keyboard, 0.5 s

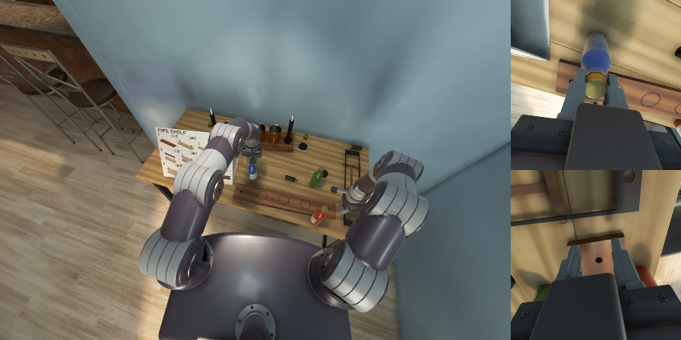R 438 896 352, 0 100 0, -20 0 -98, 40. L -18 800 565, -1 100 0, 99 1 -13, 27. Base. Camera 970, 0 84 54, 100 0 0

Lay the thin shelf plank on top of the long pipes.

R> r1 w1 L> r7 s1 z17
